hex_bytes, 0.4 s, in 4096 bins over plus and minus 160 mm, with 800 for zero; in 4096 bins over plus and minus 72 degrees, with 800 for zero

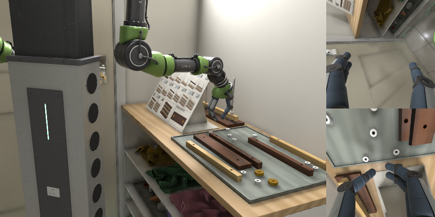R 245 398 1267, -5 99 9, -93 -2 -36, 21, tips 0 -20 145, 12 19 146, -12 18 146. L -411 409 1339, 34 64 69, -28 77 -58, 126, tips 0 75 145, 12 -74 147, -12 -74 147. Base. Camera 475, 0 28 96, 100 -2 0

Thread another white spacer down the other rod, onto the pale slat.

8CB97A85F8138657D2D268008008008008008008008008007FD8037FC800800800000800800800800800800800800800800800800
